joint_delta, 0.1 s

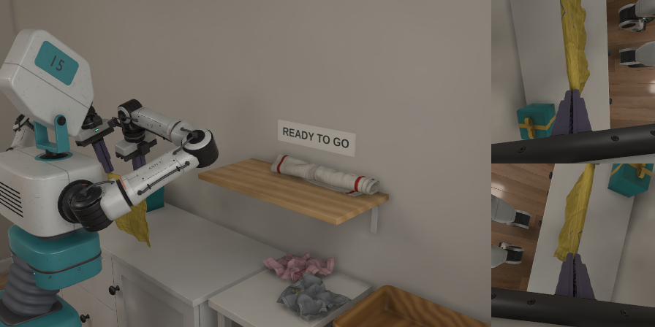R joints 115 24 -77 115 -74 88 0, 355 5 310, 23 23 -95, 96 7 25, 2. L joints 111 59 -71 128 -70 102 -14, 354 210 306, 26 -9 -96, -96 -6 -26, 2. Torso joints 301. Base. Camera -529 -1360 839, 68 68 -29, 71 -71 -1

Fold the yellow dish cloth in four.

R500500500500500501500498 L500500500500500500501501 B500500500
